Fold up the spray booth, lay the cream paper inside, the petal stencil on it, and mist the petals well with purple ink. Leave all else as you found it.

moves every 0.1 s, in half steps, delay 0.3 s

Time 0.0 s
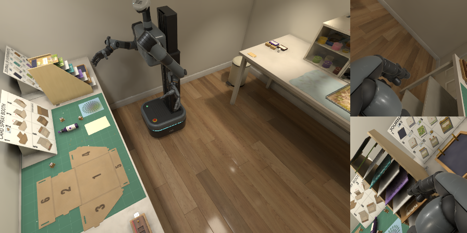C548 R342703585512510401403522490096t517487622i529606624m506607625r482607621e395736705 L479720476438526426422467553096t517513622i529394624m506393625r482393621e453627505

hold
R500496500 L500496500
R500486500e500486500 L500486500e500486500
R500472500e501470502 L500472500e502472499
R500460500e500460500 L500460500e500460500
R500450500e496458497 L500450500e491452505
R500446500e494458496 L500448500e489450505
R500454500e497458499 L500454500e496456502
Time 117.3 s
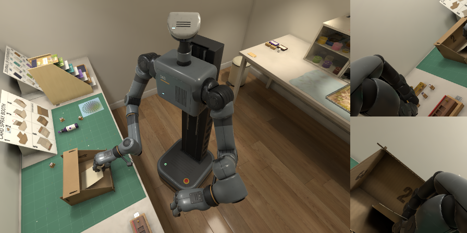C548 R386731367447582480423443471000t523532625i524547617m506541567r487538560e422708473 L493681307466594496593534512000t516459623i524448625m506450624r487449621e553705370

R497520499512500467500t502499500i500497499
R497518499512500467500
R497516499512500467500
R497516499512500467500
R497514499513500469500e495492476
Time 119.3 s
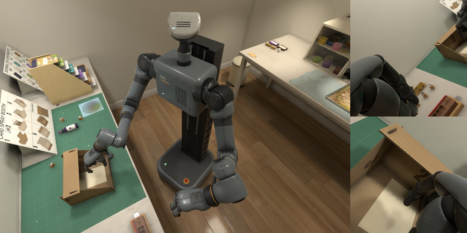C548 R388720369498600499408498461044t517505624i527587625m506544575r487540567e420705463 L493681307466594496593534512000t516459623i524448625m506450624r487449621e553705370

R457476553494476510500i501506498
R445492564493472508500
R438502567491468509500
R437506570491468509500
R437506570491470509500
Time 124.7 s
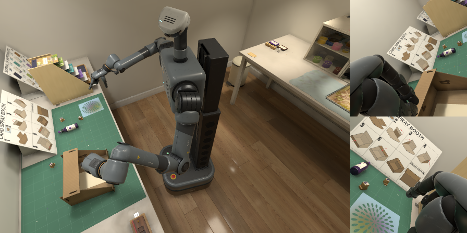C548 R354711513471594484417467456068t517487622i529601625m506544575r487540567e465663577 L408681346470594516583534455000t516459623i524448625m506450624r487449621e494705361

Re490464503
hold
hold
hold
hold
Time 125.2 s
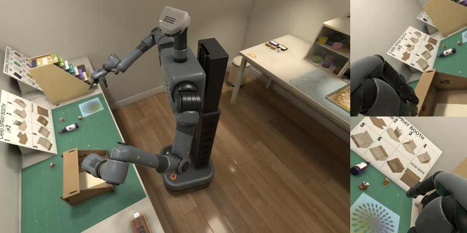C548 R354711513470594484417466456068t517487622i529601625m506544575r487540567e461652578 L408681346470594516583534455000t516459623i524448625m506450624r487449621e493705361

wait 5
R493540495501498502500
R487582488
R484598486
R485598488
R487594488500498500500
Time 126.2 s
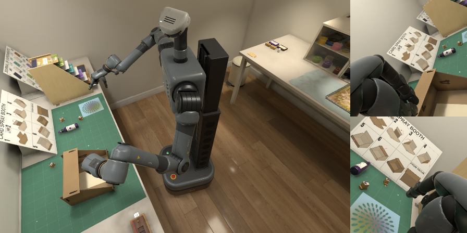C548 R353716513470594484417466455068t517487622i529601625m506544575r487540567e460661576 L408681345470594516583534455000t516459623i524448625m506450624r487449621e493705361

R490588489
R494572492
R498554496
R500540500
R503526501
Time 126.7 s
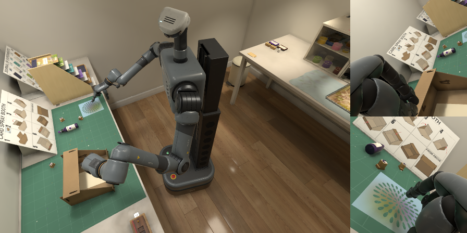C548 R349742510470594484417466455068t517487622i529601625m506544575r487540567e458680568 L408681345470594516583534455000t516459623i524448625m506450624r487449621e493705361

R503514501
Ri500503499
hold
Ri500502499
hold
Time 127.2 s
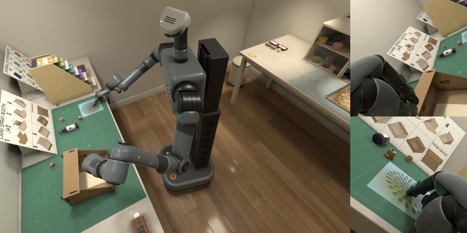C548 R349748510469593483418465455070t517487622i529604624m506544575r487540567e459684565 L408681346470594516583534455000t516459623i524448625m506450624r487449621e493705361

R501508502
R513514507496500506500
R530522516490500516500i500499500
R541526524488500524500
R545526527487502527500i500497501
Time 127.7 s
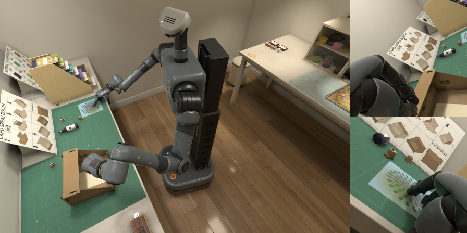C548 R349749510466592482419462455071t517487622i529607623m506544575r487540567e461686565 L408681345470594516583534455000t516459623i524448625m506450624r487449621e493705361

R545524527488502524500
R545530527488502520500 L496500502
R543530528486500521500
R540522527488500522500
R528502520492502515500i499496501
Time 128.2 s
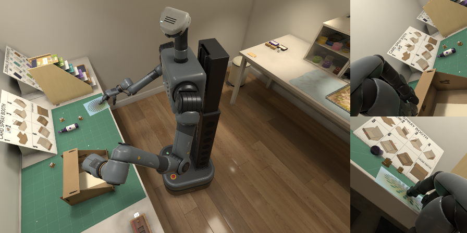C548 R359752515448580472430441461071t517487622i529606623m506544575r487540567e478697559 L408681345470594516583534455000t516459623i524448625m506450624r487449621e493705361

R512480510496502506500i499495502
R498468501495500512500 L501500497
R495470498488500522500i500502499
R495474498485500528500i500503499
R493474499484500530500
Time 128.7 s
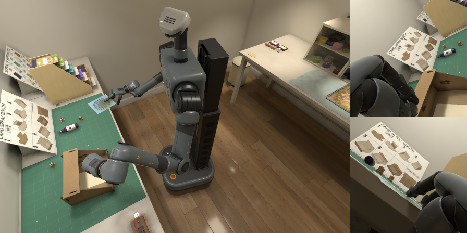C548 R365750519435567465441426468069t517487622i529602625m506544575r487540567e488701554 L408681346470594516583534455000t516459623i524448625m506450624r487449621e493705361

R495482498489500519500
hold
R500500500498500501500
hold
hold
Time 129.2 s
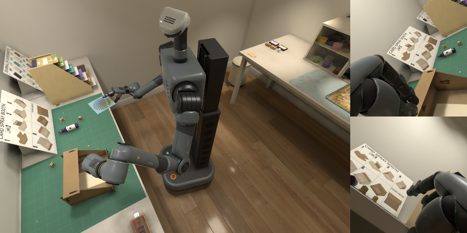C548 R363744518424550459456413476070t517487622i529605624m506544575r487540567e487704550 L408681345470594516583534455000t516459623i524448625m506450624r487449621e493705361

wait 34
R495500498
R491500496
hold
hold
R500498500
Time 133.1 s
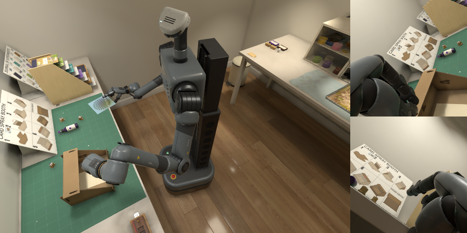C548 R362744518424550459456413476070t517487622i529605624m506544575r487540567e486705549 L408681345470594516583534455000t516459623i524448625m506450624r487449621e493705361

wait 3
Rt508508502m500495497r500497495
Rt508517503i500498501m500499493r500498494
Rt505531504i499486504m500499493
Rt500531502m500499493r500500497
Rt500528500i499486503
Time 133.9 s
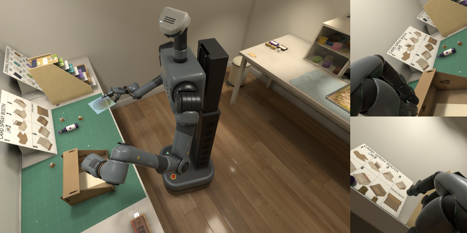C548 R362744518424550459456413476068t519489622i529605624m506543574r487539566e486705549 L408681345470594516583534455000t516459623i524448625m506450624r487449621e493705361

Rt501524497i498485501
Ri499485501m500500499
Ri499485500
Ri499487499
hold
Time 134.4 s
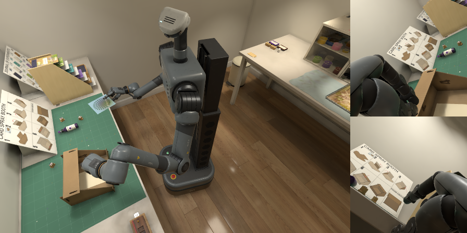C548 R362744518424550459456413476010t524534625i527581629m506540565r487538560e486705549 L408681345470594516583534455000t516459623i524448625m506450624r487449621e493705361

Ri500498500
hold
R500498500
R497484499501500497500i500500499
R497470499504500496500i500499500
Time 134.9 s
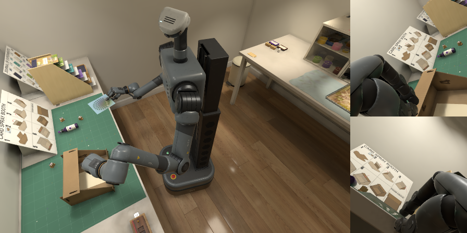C548 R362744518424550459456413476000t525539623i525561628m506540565r487538560e486705549 L408681345470594516583534455000t516459623i524448625m506450624r487449621e493705361

R497464499505500493500i500497499
R497464499504500494500i499494498
R495458498504500494500i500496499
R494458496504500491500i500495498
R492456493504500491500i500495498
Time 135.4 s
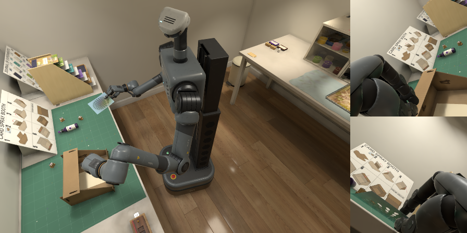C548 R361738517426554460453416474000t525539623i525561627m506540565r487538560e488702553 L408681345470594516583534455000t516459623i524448625m506450624r487449621e493705361

R491456491504500491500i500496498
R495472494i500496498
R499490498i500495498
Ri499495497
hold
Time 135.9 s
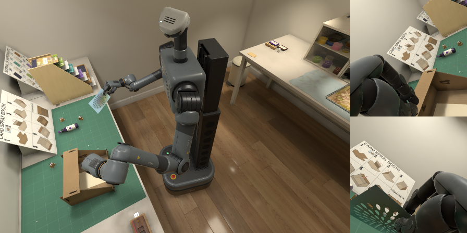C548 R360727515430561462447421471000t524538623i524555625m506540565r487538560e489698557 L408681345470594516583534455000t516459623i524448625m506450624r487449621e493705361

Ri499495497
Ri499494497
Ri499494497
R493476495503500496500i499494497
R479438486504500491500i499494497
R472412480507500487500i499494496
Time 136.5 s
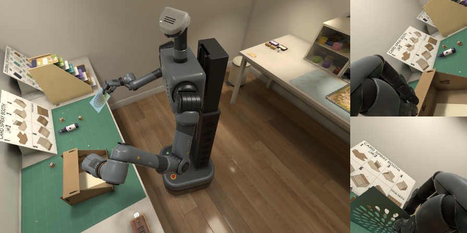C548 R360727515430561462446421471000t524537624i524552622m506540565r487538560e489698557 L408681345470594516583534455000t516459623i524448625m506450624r487449621e493705361

R470404477507500487500
R472404476507500487500i499494496
R474412475507502487500i499493496
R480420470508502489500i499493496
R489430461506506490500i499493496
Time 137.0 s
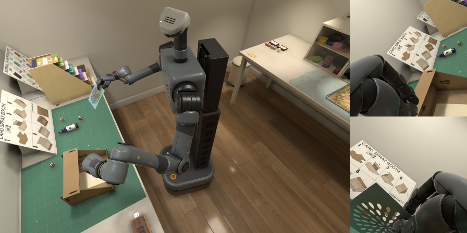C548 R354708511437569465439428467000t524536624i524550620m506540565r487538560e480688567 L408681345470594516583534455000t516459623i524448625m506450624r487449621e493705361

R500446451507514492500
R511460443508524498500i500493495e477554458
R519470436507532501500e478576435
R526480431507534501500
R528484427507534501500i500493495
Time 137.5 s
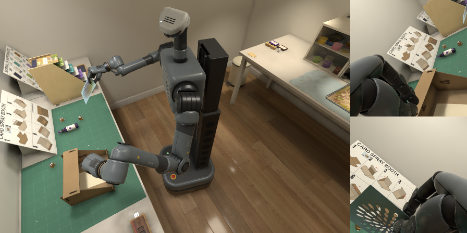C548 R351691500441577475430436467000t524535624i524548619m506540564r487538560e470687566 L408681345470594516583534455000t516459623i524448625m506450624r487449621e493705361

R530488427508534503500
R530488427510534502500
R532490426509534500500i500493495e442532411
R531488424507532501500e440522407
R529490425507532501500e442514399
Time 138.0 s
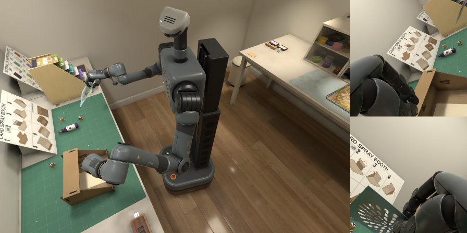C548 R358686483436577500424437487000t524534624i524546617m506540564r487538560e460705544 L408681345470594516583534455000t516459623i524448625m506450624r487449621e493705361

R530490427509534500500i500493495e446506393
R530490427509534500500
R530490427509534500500
R530490427508532498500
R522492446504524500500
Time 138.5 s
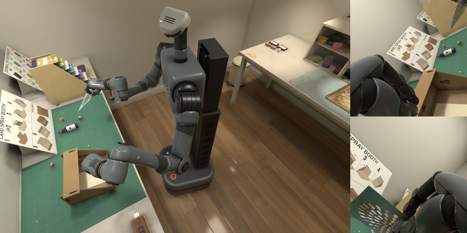C548 R366683464439575526423436507000t524533625i524545616m506540564r487538560e445708516 L408681345470594516583534455000t516459623i524448625m506450624r487449621e493705361

R510496475 L501500502
hold
R500500504
hold
hold
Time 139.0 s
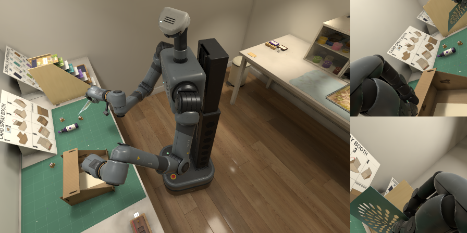C548 R372681451446573541426435519000t524533625i524545616m506540565r487538560e441705500 L408681345470594516583534455000t516459623i524448625m506450624r487449621e494705361

hold
B500500507
B500500519
B500500534
R503498496 L503500496 B500500547
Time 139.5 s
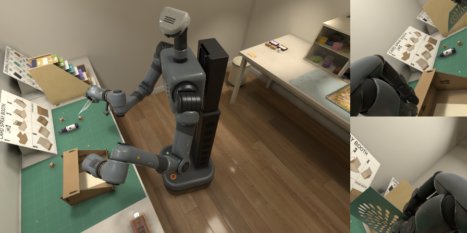C548 R372681451446574541426435519000t524533625i524545616m506540565r487538560e441706499 L408681345470594516583534455000t516459623i524448625m506450624r487449621e494705361

R502498495502500499500 L504500496 B500500557
B500500565
L502500499 B500500571
B500500574
R502500499 B500500576
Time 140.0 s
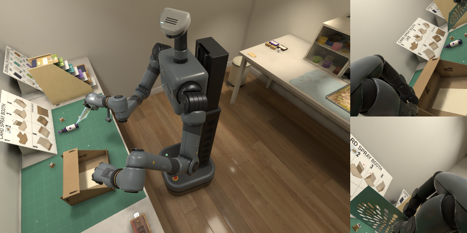C548 R374681429441574532424436507000t524533625i524545616m506540565r487538560e434705486 L427681331468594511589534469000t516459623i524448625m506450624r487449621e512705360

B500500576
B500500573
L501498502 B500500568
B500500559
B500500550
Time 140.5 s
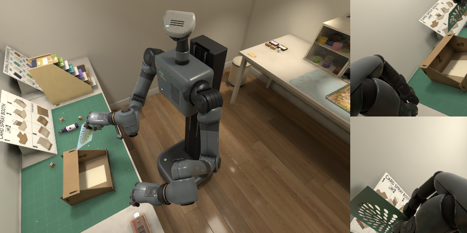C548 R386681396434574516424436488000t524533625i524545616m506540564r487538560e430705468 L462681314466594503594534492000t516459623i524448625m506450624r487449621e534705362

R497500504 L496500502 B500500539
B500500526
B500500513
R496500502 L496500500
hold
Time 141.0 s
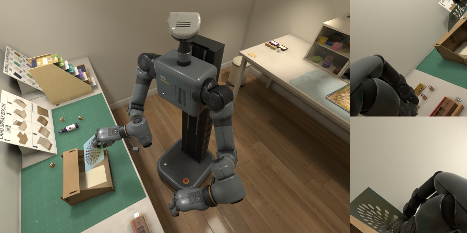C548 R403681370432574502429436471000t524533625i524545616m506540564r487538560e430705450 L495681307466594496593534513000t516459623i524448625m506450624r487449621e555705370

L498498501
hold
hold
L500500500
hold
